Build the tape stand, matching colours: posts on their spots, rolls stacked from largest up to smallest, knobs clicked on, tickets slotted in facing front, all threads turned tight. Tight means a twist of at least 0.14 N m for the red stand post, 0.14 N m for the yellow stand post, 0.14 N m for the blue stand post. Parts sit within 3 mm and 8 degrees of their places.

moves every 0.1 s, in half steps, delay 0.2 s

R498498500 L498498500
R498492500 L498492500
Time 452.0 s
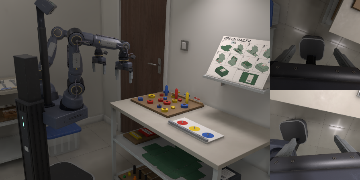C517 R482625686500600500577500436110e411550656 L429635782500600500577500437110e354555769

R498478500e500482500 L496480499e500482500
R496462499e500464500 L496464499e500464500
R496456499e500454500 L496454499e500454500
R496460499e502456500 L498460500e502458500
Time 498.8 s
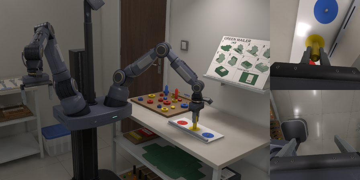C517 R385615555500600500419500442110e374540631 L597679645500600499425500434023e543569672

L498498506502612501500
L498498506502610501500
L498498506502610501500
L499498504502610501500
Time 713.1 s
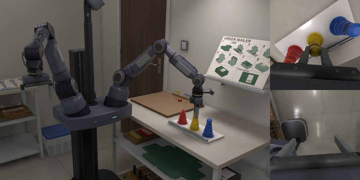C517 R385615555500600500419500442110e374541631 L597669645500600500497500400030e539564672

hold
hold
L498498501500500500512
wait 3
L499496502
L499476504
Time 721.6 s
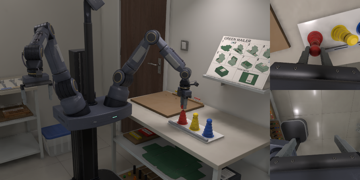C517 R385615555500600500419500442110e374540631 L581664668500600500529500404030e527551686

L499520502
L499520502
L498520501498500499500
L499524502
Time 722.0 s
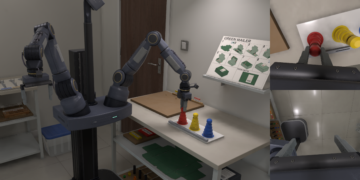C517 R385615555500600500419500442110e374540631 L581669668500600501529501404030e530553685

L499530502
L498532501
hold
hold
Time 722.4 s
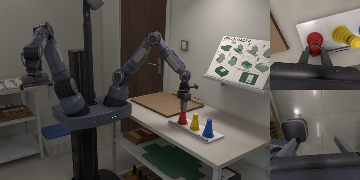C517 R384616555500600500419500442110e374540631 L581669668501600500529499404030e530554685

L498520501
L498510501
L498502501
L498496501
L498494501
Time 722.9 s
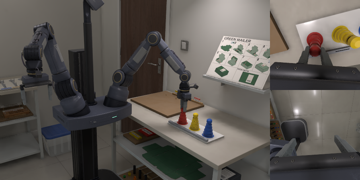C517 R384616555500600500419500442110e374541631 L581669668501600500529499404030e530553685

hold
hold
L498498501500500500500
hold
hold
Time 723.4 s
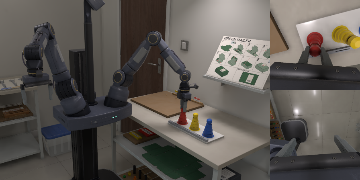C517 R385615555500600500419500442110e374541631 L581669668501600499529499404030e530553685

hold
L498498501500500500512
hold
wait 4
L499498502
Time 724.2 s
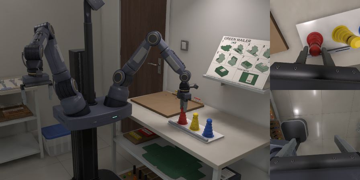C517 R385615555500600500419500442110e374540631 L581669668501600499528499404042e530553685

L501474504
L501446511502500501500
L504440526
L510454549500498500532
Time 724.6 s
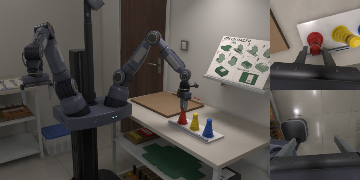C517 R385615555500600500419500442110e374540631 L581666668501600500528499404042e529552686

L519480581503496497500
L524502606504492493500
L528516621507490490500
L531520626507488490500
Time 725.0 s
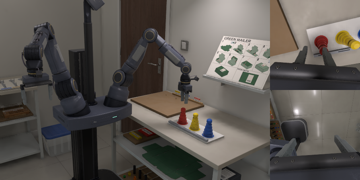C517 R385615555500600500419500442110e374540631 L584658680502600501530501405043e524549692

L530522628508488488500
L530522628508488488500
L530522628508490488500
L530520628506490487500
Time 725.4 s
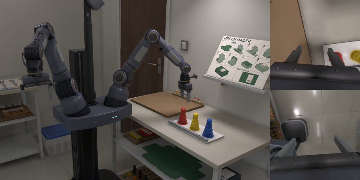C517 R385615555500600500419500442110e374540631 L591662706509599507538503408074e527551696

L531520626506490487500
L530520628506488487500
L529522624506488487500
L529520624506490487500
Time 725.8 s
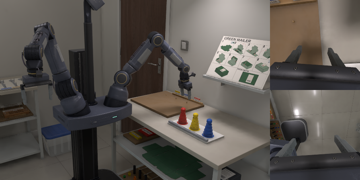C517 R385615555500600500419500442110e374540631 L599668736518598513546503411074e535558704

L531520626507490485500
L529520626507490485500
L527520623504490487500
L528518619503490489500
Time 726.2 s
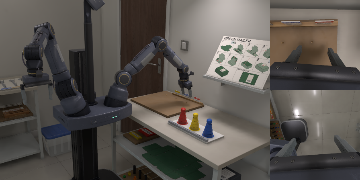C517 R385615555500600500419500442110e374540631 L605672758525595517552502415074e540565711

L524516599503492490500
L518512579
L508504542
L502500515
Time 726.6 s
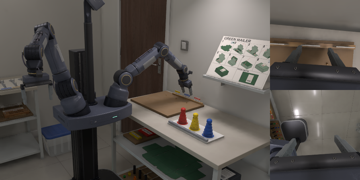C517 R385615555500600500419500442110e374540631 L611676783530593521558500418074e545579725

hold
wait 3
L499498498
L499498496
hold
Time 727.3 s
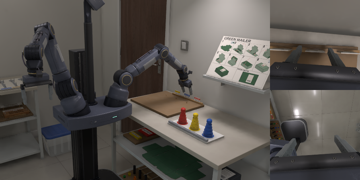C517 R385615555500600500419500442110e374540631 L611676785531593521558500418074e545580727

hold
hold
L498514499500496500500
L498530499500494500500
L498538499500494500500
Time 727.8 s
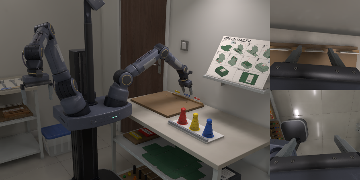C517 R385615555500600500419500442110e374540631 L612676784531593521558500418074e546580726

L498530501501498498477
L498516499
L498504499500500500500
hold
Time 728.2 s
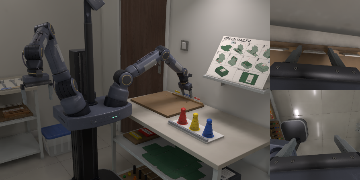C517 R385615555500600500419500442110e374540631 L612683784530593522560500420074e548584727

L498498499
hold
L498492499
L497466497
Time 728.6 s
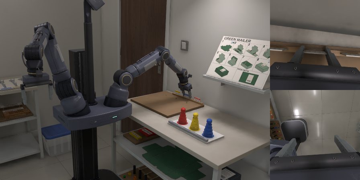C517 R385615555500600500419500442110e374540631 L611684784530593522560500420059e548584727

L497436491500500500490
L493422469
L488432442
L483450405
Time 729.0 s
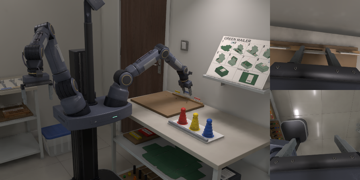C517 R385615555500600500419500442110e374540631 L611675783530593522560500420059e546580725

L478468378
L476478365
L477482363500502500500
L477482361
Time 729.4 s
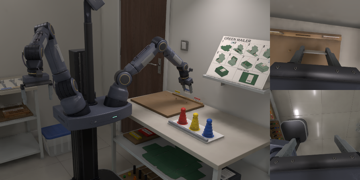C517 R385615555500600500419500442110e374540631 L608667763530593522560500420058e541567714

L479482362
L481482363
L483482363500502500500
L486480360
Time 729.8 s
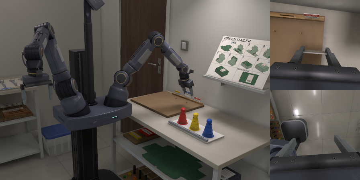C517 R385615555500600500419500442110e374540631 L602663731530593522560500420058e532555696

L489480359
L491482359
L491482359
L492482362500502500500
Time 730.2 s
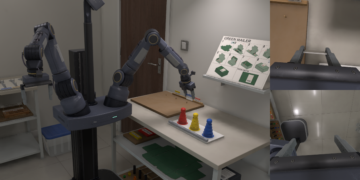C517 R385615555500600500419500442110e374540631 L600659706531593522559500419058e527551685

L494482360
L496484363
L498482361
L501482360
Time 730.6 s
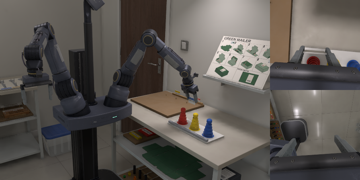C517 R385615555500600500419500442110e374540631 L598656677531593522558500419058e521551670

L502484363500502500500
L503490365
L503504367
L504538382
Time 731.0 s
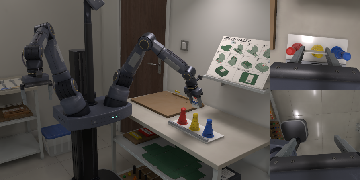C517 R385615555500600500419500442110e374540631 L598653649531593522558501419058e517555656

L505572401498502499500
L505596420
L504606426
L503594442
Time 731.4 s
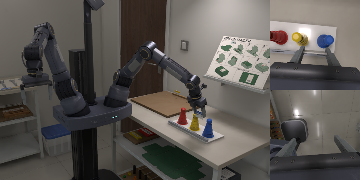C517 R385615555500600500419500442110e374540631 L599662625531593522557500418058e519566641

L501570456
L501534477
L500510494
hold
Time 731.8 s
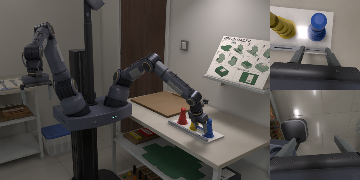C517 R385615555500600500419500442110e374540631 L599680613531593522557500418058e523581631

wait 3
L501498504
hold
L501498504
hold
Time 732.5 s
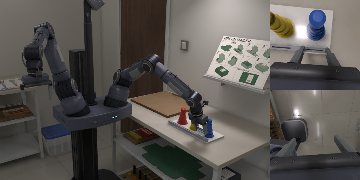C517 R385615555500600500419500442110e374540631 L599680613531593521557500418058e523582630

hold
L499500504
L499502504
L499506504
L497510503
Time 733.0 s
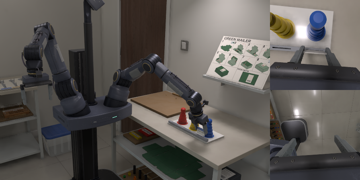C517 R385615555500600500419500442110e374540631 L599680614531593521557500418058e523582631

L497512503
L499510502
L499510502
L500510500
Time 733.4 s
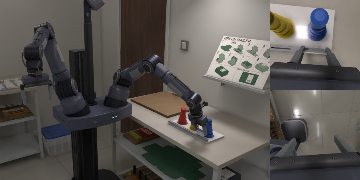C517 R385615555500600500419500442110e374540631 L599683614531593522557500418058e523583630

L499514502
L499512502
hold
hold
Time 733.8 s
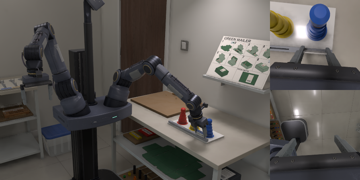C517 R385615555500600500419500442110e374540631 L599685614531593522557500418058e524585630

hold
L499500502500498500511
hold
hold
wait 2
